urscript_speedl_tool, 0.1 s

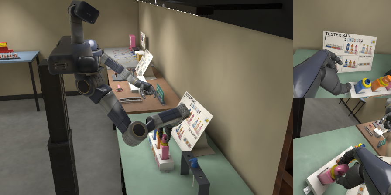R 96 778 1286, -1 100 0, -57 -1 82, 25, tips 14 26 124, 24 66 125, 7 66 125, -10 41 65, -21 39 59. L 14 669 1651, 26 67 -70, -94 0 -35, 37, tips 15 -11 124, 15 -83 125, 6 -43 74, -10 -41 66, -22 -39 59. Base. Camera 1797, 0 38 93, 100 1 0

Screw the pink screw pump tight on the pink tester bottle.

speedl(in_tool([0.000, 0.000, 0.000, 0.00, 0.00, 1.49]), a=5) # right
rq_move(234) # right
set_thumb([0.005, 0.045, -0.032]) # right
set_index([-0.001, -0.025, -0.011]) # right
set_middle([0.000, -0.023, -0.012]) # right
set_ring([0.000, 0.000, -0.013]) # right
set_little([0.000, 0.000, 0.000]) # right
speedl(in_tool([0.003, 0.000, 0.002, 0.00, 0.00, 0.00]), a=5) # left
rq_move(155) # left
set_thumb([0.000, 0.000, 0.000]) # left
set_index([0.000, 0.000, 0.000]) # left
set_middle([0.000, 0.000, 0.000]) # left
set_ring([0.000, 0.000, 0.000]) # left
set_little([0.000, 0.000, 0.000]) # left
set_base([0.000, 0.000, 0.00])
